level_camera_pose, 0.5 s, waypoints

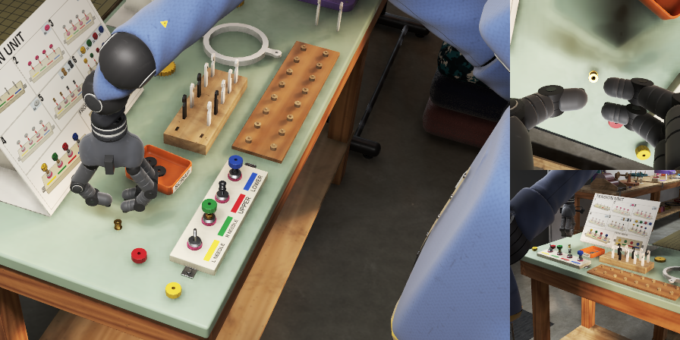R -189 1142 1089, 1 100 0, 100 -1 3, 15, tips 0 -20 159, 15 18 160, -15 18 160. Base. Camera 2071, 4 69 72, 100 -6 0
R453786522501600500600499503015t500500500i500500500m500500500 B500500500

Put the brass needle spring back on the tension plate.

R452803522500600500600500504016i500499500m500499500
